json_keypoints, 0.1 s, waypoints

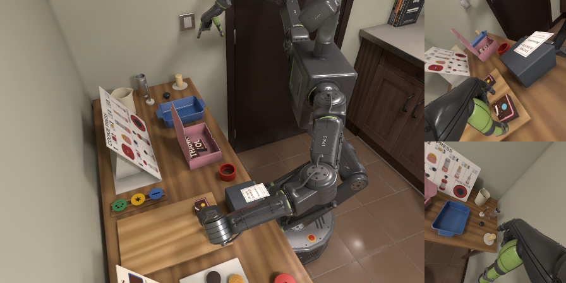R 436 -396 351, 0 0 -100, 100 0 0, 72, tips 15 -12 123, 15 106 124, 6 43 74, -10 40 66, -21 39 60. L 441 489 64, 1 -4 -100, -23 97 -5, 47, tips 15 -4 125, 15 -89 125, 6 -44 73, -10 -40 65, -21 -39 58. Base. Camera 413 1000 942, 3 -73 -68, -100 1 -6
{"right": {"points": [436.2, -396.5, 471.0, 390.2, -396.4, 351.0, 481.9, -396.3, 350.9], "thumb": [15.1, -12.3, 123.0], "index": [15.4, 105.5, 123.8], "middle": [5.7, 43.5, 74.1], "ring": [-9.7, 40.3, 66.4], "little": [-21.1, 38.9, 60.0]}, "left": {"points": [439.6, 494.0, 184.3, 433.7, 521.6, 62.9, 448.9, 456.0, 66.0], "thumb": [14.8, -3.8, 124.5], "index": [15.2, -88.8, 125.4], "middle": [6.1, -43.6, 73.0], "ring": [-10.0, -40.2, 65.1], "little": [-21.4, -39.1, 58.3]}, "base": [0.0, 0.0, 0.000]}

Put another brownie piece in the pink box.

{"right": {"points": [436.3, -396.7, 470.8, 390.8, -396.6, 350.8, 481.7, -396.5, 350.8], "thumb": [14.9, -12.0, 123.1], "index": [15.6, 105.6, 124.2], "middle": [5.7, 43.5, 74.0], "ring": [-9.8, 40.3, 66.2], "little": [-20.9, 39.0, 60.1]}, "left": {"points": [439.1, 494.2, 165.0, 433.7, 520.1, 43.7, 448.1, 457.8, 46.6], "thumb": [14.8, -4.8, 124.5], "index": [14.2, -88.8, 125.4], "middle": [6.0, -43.6, 74.0], "ring": [-10.0, -40.2, 66.2], "little": [-21.4, -39.1, 59.3]}, "base": [-0.1, -0.3, 0.001]}
